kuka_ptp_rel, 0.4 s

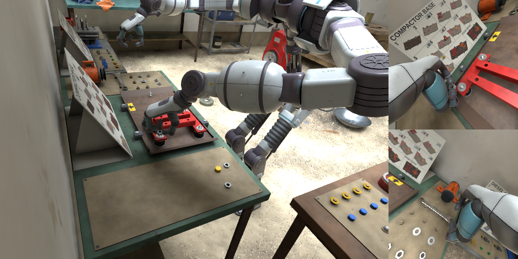R joints 42 79 -18 116 63 -60 28, 646 -462 178, 0 0 -100, 100 9 0, 23, tips 24 28 133, 25 88 135, 9 54 93. L joints 108 56 -103 111 54 -43 43, 714 179 68, 0 0 -100, -88 47 0, 5, tips 24 -39 133, 27 -74 135, 8 -55 81. Torso joints 452. Base. Camera 979 856 608, -42 -70 -57, -89 44 12

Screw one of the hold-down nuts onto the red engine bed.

R: GRIP(22.8)
L: PTP_REL {A1 -0.44, A2 -0.45, A3 0.44, A4 0.85, A5 -1.49, A6 -0.83, A7 1.62}
L: GRIP(0.0)
